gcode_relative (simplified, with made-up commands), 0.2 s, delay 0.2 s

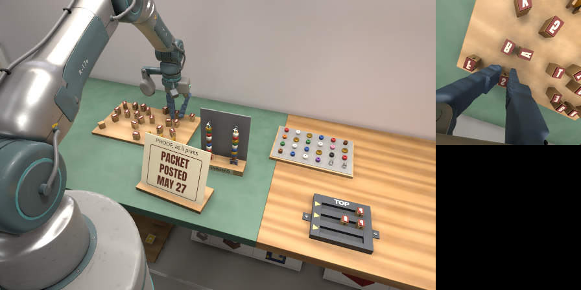R 692 -133 28, 0 1 -100, 7 100 1, 15. Base. Camera -249 -298 686, 76 0 -65, 2 -100 2

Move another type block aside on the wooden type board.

G91 G1 X0.2 Y0.4 Z-0.4 A0.0 B0.0 C0.0 S29.9
